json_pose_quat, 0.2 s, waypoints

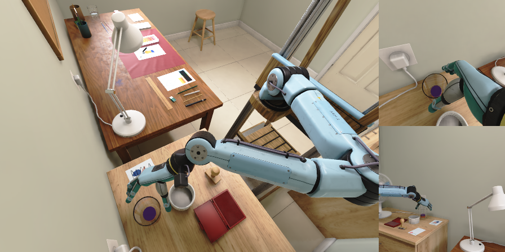R 895 74 954, 39 42 -82, 74 -68 0, 96, tips 15 -12 123, 21 106 124, 4 106 125, -13 107 122, -28 104 102. Camera 875 204 1500, -33 -47 -82, -87 50 7
{"arm": {"position": [0.895, 0.074, 0.954], "rotation": [0.122, -0.873, -0.384, -0.276], "gripper": 0.096, "thumb": [0.015, -0.012, 0.123], "index": [0.021, 0.106, 0.124], "middle": [0.004, 0.106, 0.125], "ring": [-0.013, 0.107, 0.122], "little": [-0.028, 0.104, 0.102]}}

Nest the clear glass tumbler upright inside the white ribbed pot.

{"arm": {"position": [0.907, 0.086, 0.927], "rotation": [0.123, -0.873, -0.379, -0.282], "gripper": 0.093, "thumb": [0.015, -0.007, 0.124], "index": [0.021, 0.101, 0.125], "middle": [0.004, 0.101, 0.125], "ring": [-0.013, 0.102, 0.122], "little": [-0.028, 0.101, 0.104]}}
